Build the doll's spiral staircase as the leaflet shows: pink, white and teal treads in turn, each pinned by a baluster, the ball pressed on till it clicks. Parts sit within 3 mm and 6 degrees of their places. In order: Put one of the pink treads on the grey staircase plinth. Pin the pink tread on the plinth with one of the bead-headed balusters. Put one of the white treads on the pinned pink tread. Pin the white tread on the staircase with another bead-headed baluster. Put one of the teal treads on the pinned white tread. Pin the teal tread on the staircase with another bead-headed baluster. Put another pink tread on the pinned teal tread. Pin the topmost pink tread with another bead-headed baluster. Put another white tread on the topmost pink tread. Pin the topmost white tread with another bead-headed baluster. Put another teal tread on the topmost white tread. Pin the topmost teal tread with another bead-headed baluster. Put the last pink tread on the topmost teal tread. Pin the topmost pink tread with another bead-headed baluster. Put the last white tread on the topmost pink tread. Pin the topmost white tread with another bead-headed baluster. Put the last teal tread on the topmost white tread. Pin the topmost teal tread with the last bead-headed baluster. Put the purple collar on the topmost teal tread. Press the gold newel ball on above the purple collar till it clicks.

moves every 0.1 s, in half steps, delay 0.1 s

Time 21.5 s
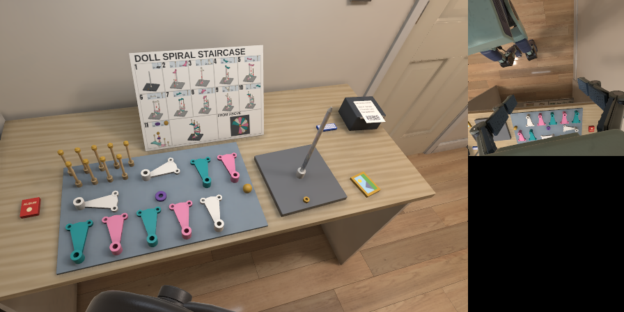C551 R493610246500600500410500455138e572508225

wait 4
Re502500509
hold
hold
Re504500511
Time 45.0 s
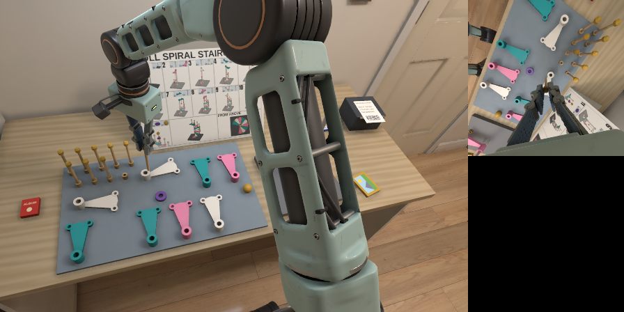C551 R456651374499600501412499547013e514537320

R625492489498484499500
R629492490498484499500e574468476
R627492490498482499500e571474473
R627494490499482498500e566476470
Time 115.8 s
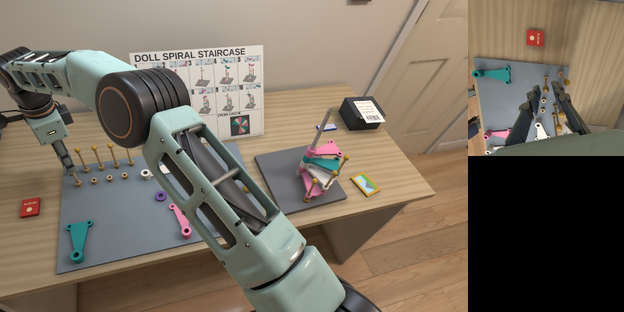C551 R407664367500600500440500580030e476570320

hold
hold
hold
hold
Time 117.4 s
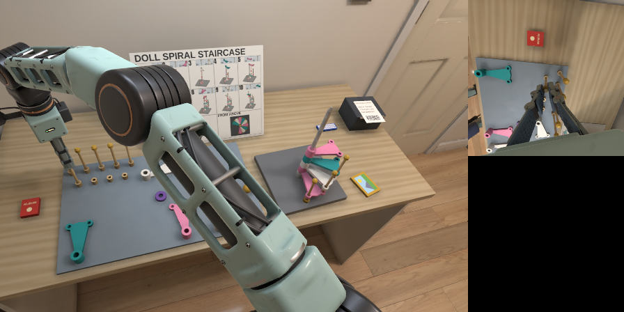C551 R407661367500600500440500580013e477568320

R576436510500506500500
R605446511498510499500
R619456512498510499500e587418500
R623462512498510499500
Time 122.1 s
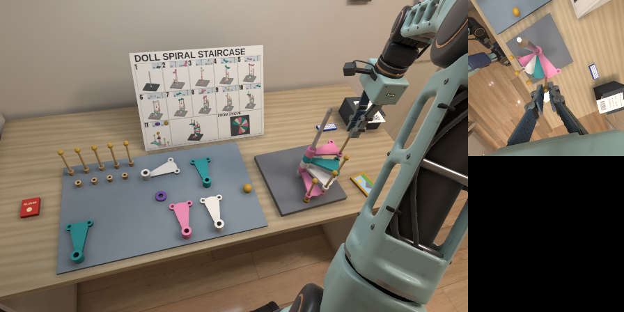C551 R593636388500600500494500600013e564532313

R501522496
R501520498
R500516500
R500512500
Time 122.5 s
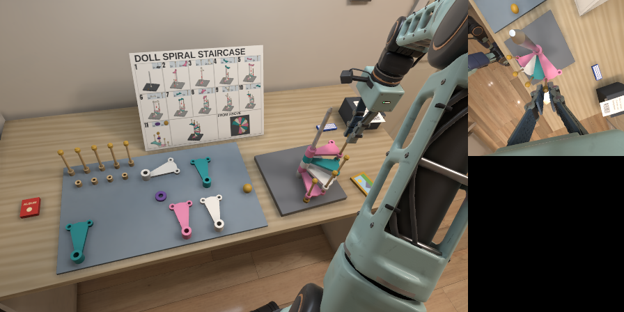C551 R594641387500600500494500600013e565533314

R500506500
hold
hold
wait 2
R500500500500500500515
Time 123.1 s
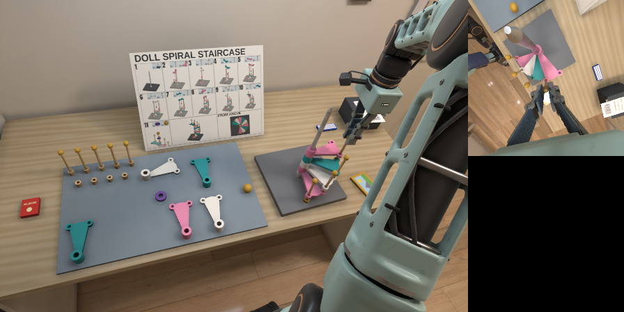C551 R594642387500600500494500600013e565534315

hold
hold
hold
R500494500
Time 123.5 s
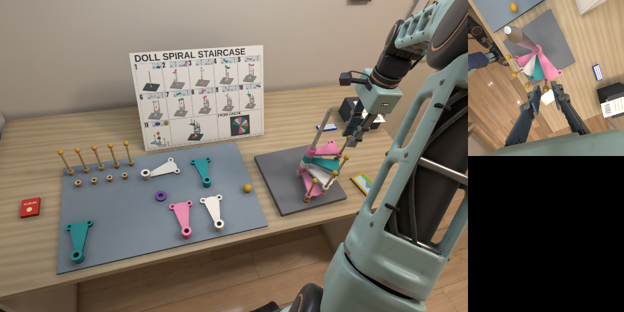C551 R594642387500600500494500600028e565534315

R500480500
R498458499
R496434501500498500500
R487410501500494500500
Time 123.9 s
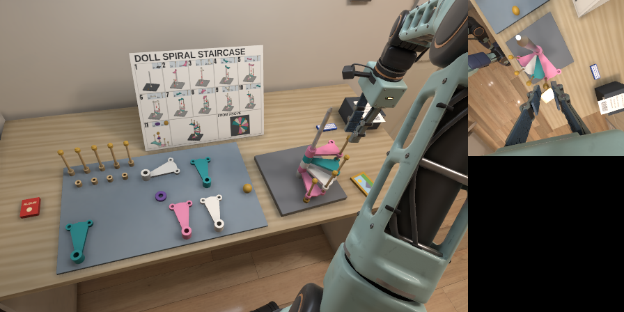C551 R594637387500600500494500600028e564532313

R473394499500490500500
R449398497500484500514
R422416496500474500500
R401446493498466499500
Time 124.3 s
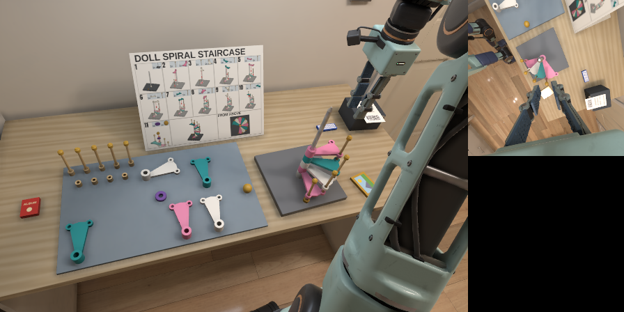C551 R585614387500600501483499599034e559525306

R386474493498460501500e469478475
R380496491498458501500e472484480
R378508491499458502500e469488486
R376516492500458500500e469490492
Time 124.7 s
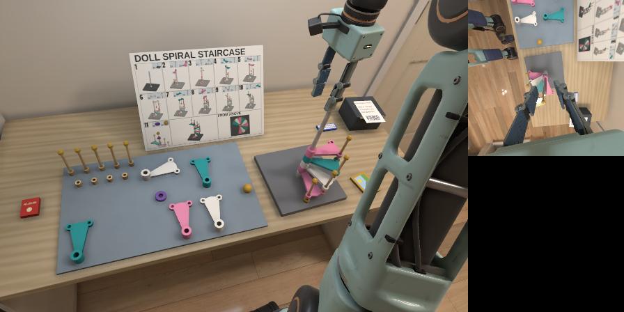C551 R560609385500600500454500589042e551520301

R382522492500458500500
R382528492499458502500
R382532492499458502500
R382534492499458502500
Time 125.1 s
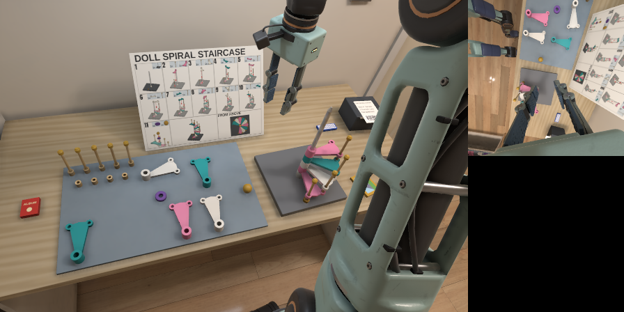C551 R533614383500600500428500569042e544518300

R385532490499458502500
R383534490500458500500
R382534492500460500500
R382536492499458502500e472524534
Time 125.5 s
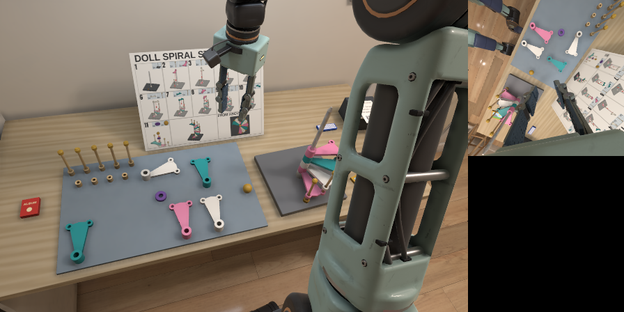C551 R507622382501600500410501543042e537520305

R387540491501458502500e471528538
R390546492501458502500
R389552491499458502500
R395560491500458500500
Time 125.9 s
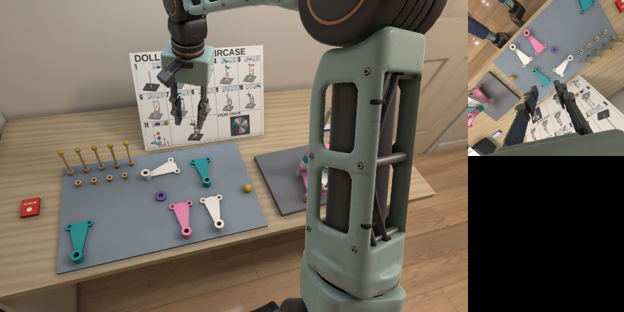C551 R482631380500600500401500512042e530527313

R399568492502460501500
R409578493501464502500
R423592494501470502500
R441600495501476502500
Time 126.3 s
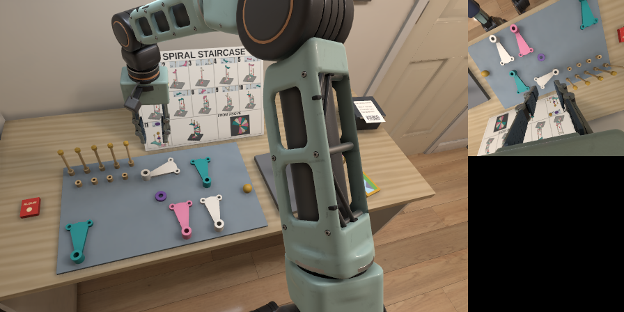C551 R462645379501600499401501485042e518538323

R460606496501484502500e468560535
R478594498501492502500e478554529
R492576500501496502500e486540521
R498552499502498501500e490526514
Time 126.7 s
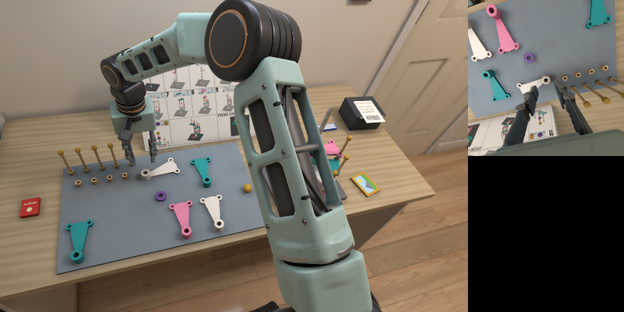C551 R452669378500600499404500472042e509552331

R500528500
R502514501
hold
hold
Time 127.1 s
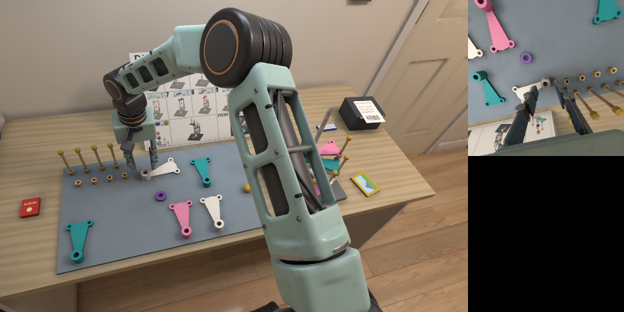C551 R452675378500600500404500471042e508556333

hold
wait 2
R499508502
R498520501
R498530499
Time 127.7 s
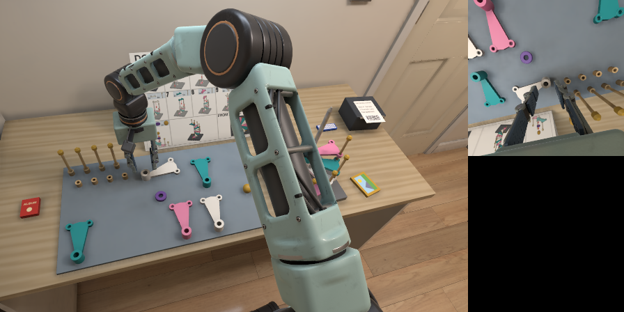C551 R452677378500600500404500471042e508556333

R500534500500502500500
R500526500
R500514500
R500506500
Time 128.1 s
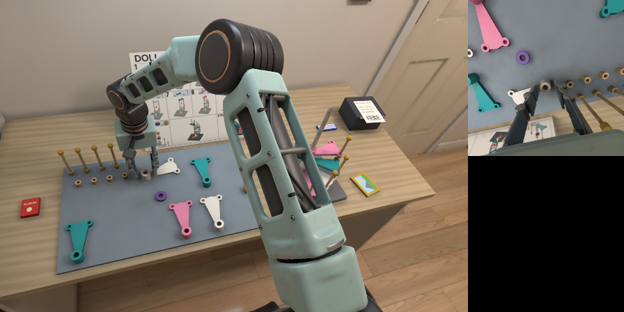C551 R452683378500600500404500472042e506560334

hold
hold
R500500500500500500479
hold
hold
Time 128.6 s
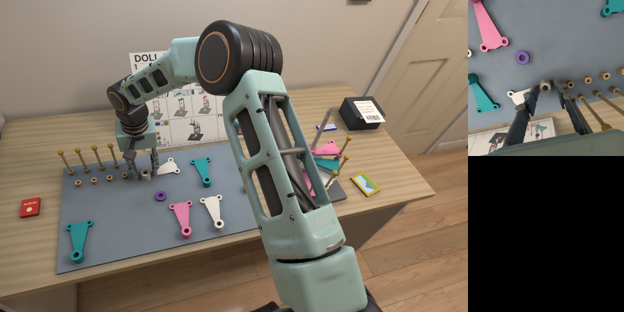C551 R452683378500600500404500472042e506560334

hold
hold
hold
R500500500500500500495
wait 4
R502486501
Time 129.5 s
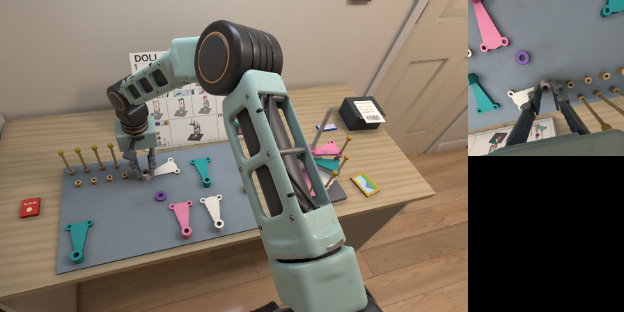C551 R452683378500600500404500472025e506560334

R504470499
R522450502500498500500
R544434505500496500500
R571426506498494501500
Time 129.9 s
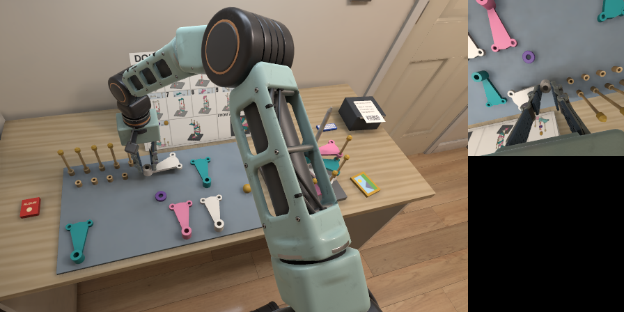C551 R455675379500600501404500471025e508555333

R589422509498494499500
R601426510498492499500e579444475
R601432510498492499500e579452473
R605434511498492499500
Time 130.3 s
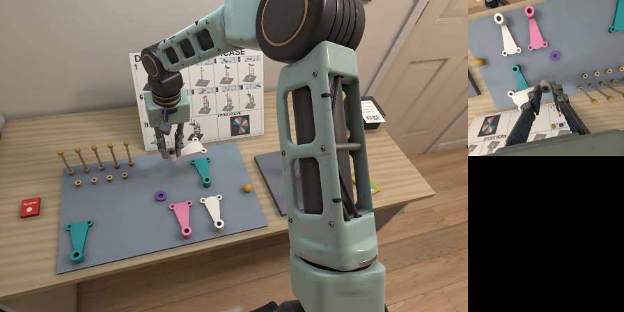C551 R475659380499600501406500466025e523542328

R603434508499492498500
R605434509499492498500
R603434510498492499500
R603436510498492499500
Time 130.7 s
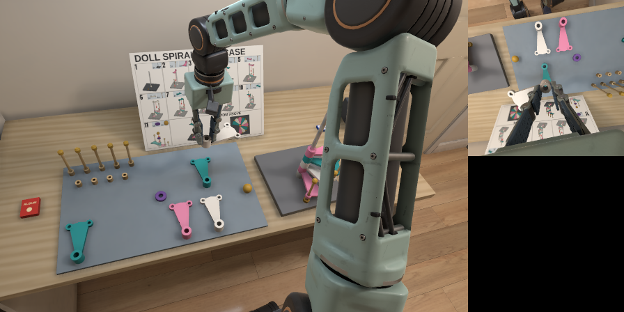C551 R498644382500600500408500460025e538532319

R605434511501494498500
R603434510500494500500e547478463
R603434510500492500500
R605436511498492499500
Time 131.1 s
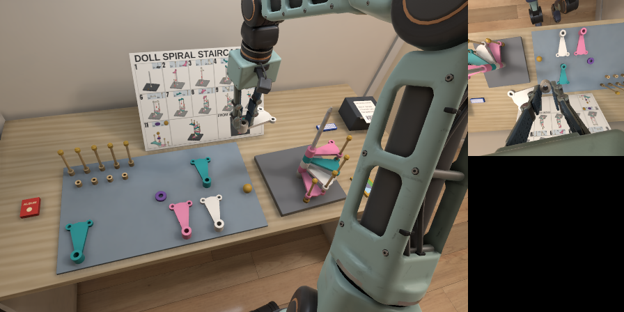C551 R518631384499600501410500456025e549525310

R605434511499492498500
R605434511501492498500
R605436511501492498500
R601438510499492498500
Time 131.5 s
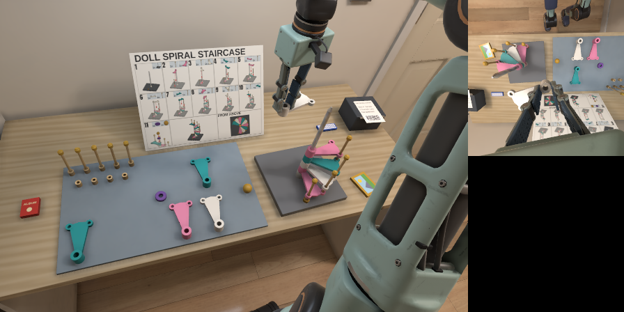C551 R544614386499600501414500449025e557522303

R594444510498494499500
R578460508500496500500e530508497
R558474507501496498500
R534490503
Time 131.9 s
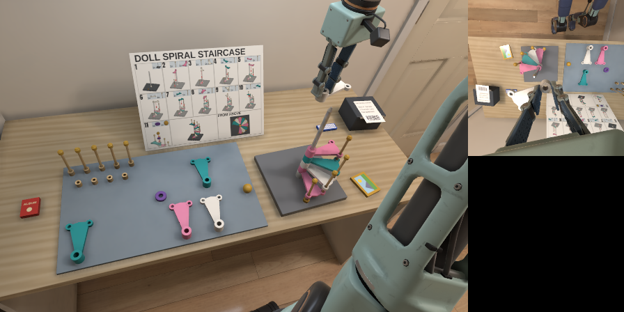C551 R564603387499600500416499445025e563523301

R516502502
hold
R502500501
hold
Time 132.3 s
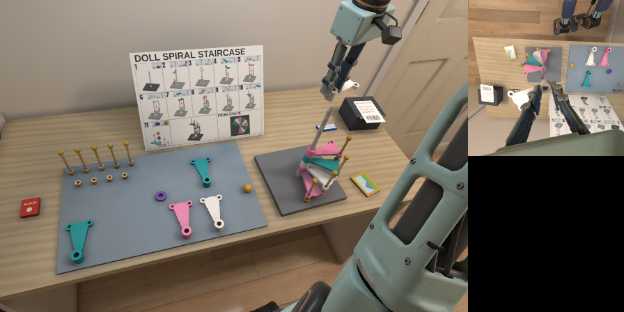C551 R567603388500600500417500445025e564524301

hold
hold
R509508498
R516516494
R517524492
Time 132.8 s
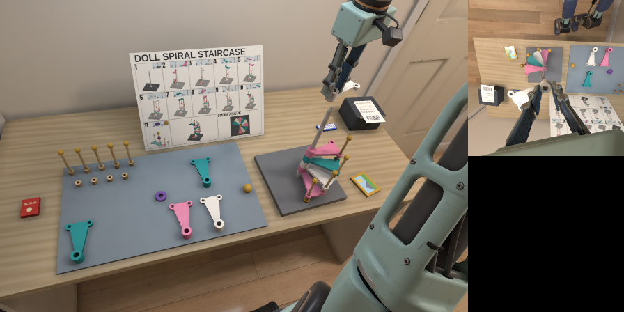C551 R568604387500600500417500445025e564524301

R512526495
R506528500
R502534499
R500538500503500503500
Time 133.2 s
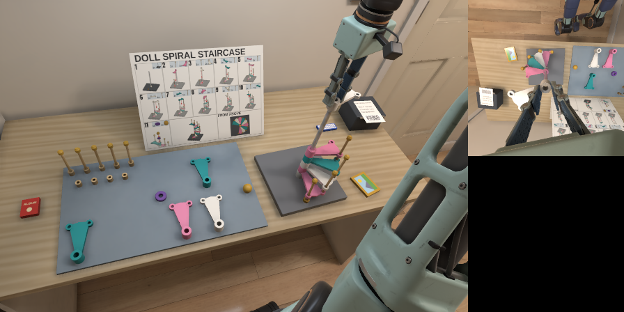C551 R570609386500600500417500445025e566524301

R501546498507500506500
R502558499518500511500
R501568498526500517500
R503570497530500520500
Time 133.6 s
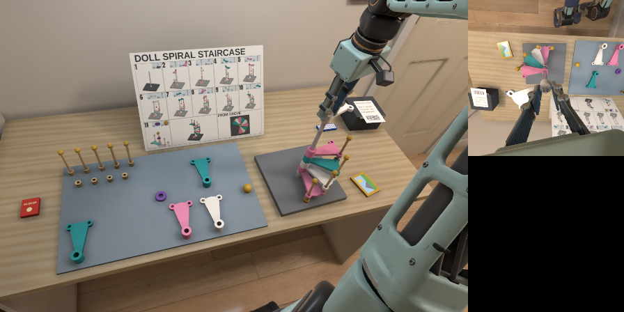C551 R570622386494599509417500445025e568524299

R503572497530500520500e555510465
R503572497530502520500e566520468
R503570497528502520500e571532473
R501562498521500514500e559534487
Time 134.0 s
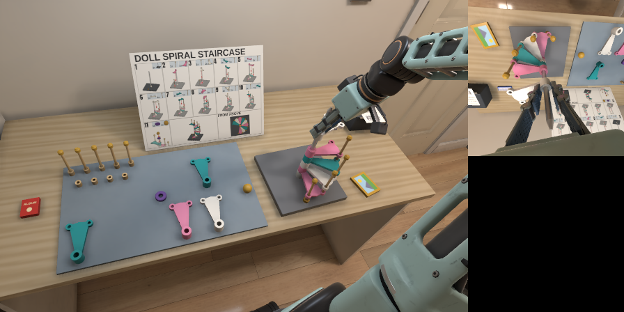C551 R571638385480593531416500445025e579526291

R501550498511500507500
R500534500503500503500
R500518500
R500508500
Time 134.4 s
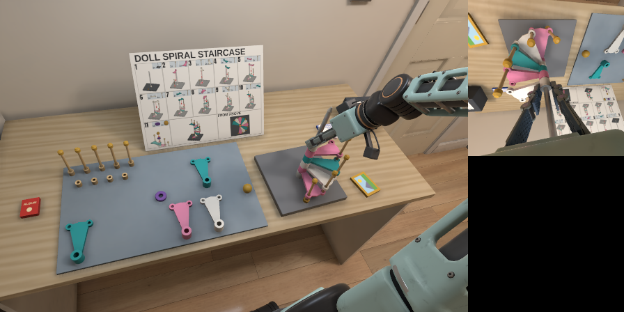C551 R572648385475589538416500445025e589532290

hold
hold
hold
R499500502
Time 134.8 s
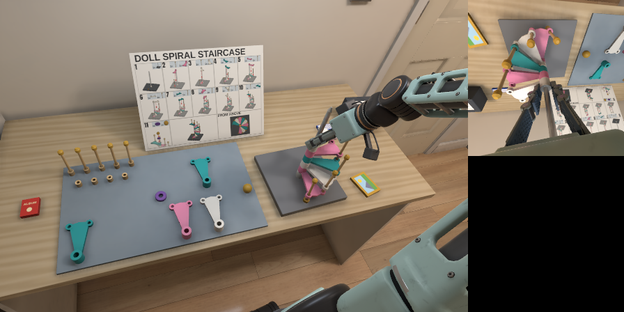C551 R572649385475589538416500445025e589532290

hold
R500500500500500500515
hold
hold
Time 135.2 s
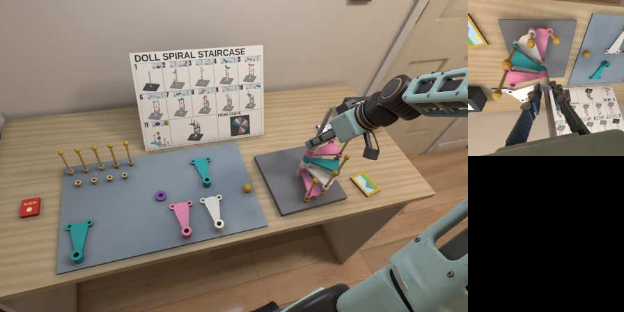C551 R572648385475589538416500445028e589532290

hold
R500498500
R503490495
R507476489
